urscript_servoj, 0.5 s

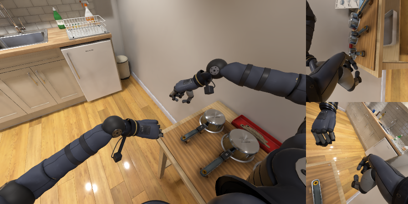R joints 81 81 -87 111 102 -50 -26, 475 -323 986, 0 0 -100, 65 76 0, 7, tips 17 31 107, 18 63 108, 7 44 74, -10 40 66, -22 39 59. L joints 48 15 -71 104 62 -53 -59, 412 -155 911, 44 -36 -82, 56 83 -6, 0, tips 18 -37 107, 19 -56 108, 6 -43 74, -10 -40 66, -21 -39 60. Torso joints 721. Base. Head -23 46. Camera 126 -32 1434, 64 -27 -72, -39 -92 0
servoj([1.4144, 1.4181, -1.5263, 1.9355, 1.7767, -0.8722, -0.4551]) # right
rq_move(236) # right
set_thumb([0.017, 0.031, 0.107]) # right
set_index([0.018, 0.063, 0.108]) # right
set_middle([0.007, 0.044, 0.074]) # right
set_ring([-0.010, 0.040, 0.066]) # right
set_little([-0.022, 0.039, 0.059]) # right
servoj([0.8431, 0.2550, -1.2424, 1.8232, 1.0859, -0.9242, -1.0373]) # left
rq_move(255) # left
set_thumb([0.018, -0.037, 0.107]) # left
set_index([0.019, -0.056, 0.108]) # left
set_middle([0.006, -0.043, 0.074]) # left
set_ring([-0.010, -0.040, 0.066]) # left
set_little([-0.021, -0.039, 0.060]) # left
set_torso([0.721])
set_base([0.000, 0.000, 0.0000])
set_head([-0.4002, 0.7986])

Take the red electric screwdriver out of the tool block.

servoj([1.4134, 1.4106, -1.5272, 1.9261, 1.7778, -0.8726, -0.4572]) # right
set_index([0.017, 0.063, 0.108]) # right
set_little([-0.021, 0.039, 0.059]) # right
servoj([0.8442, 0.2544, -1.2414, 1.8145, 1.0936, -0.9218, -1.0452]) # left
set_index([0.018, -0.057, 0.108]) # left
set_ring([-0.010, -0.041, 0.066]) # left
set_little([-0.021, -0.040, 0.059]) # left
set_base([-0.121, 0.000, 0.0000])
set_head([-0.4019, 0.7980])
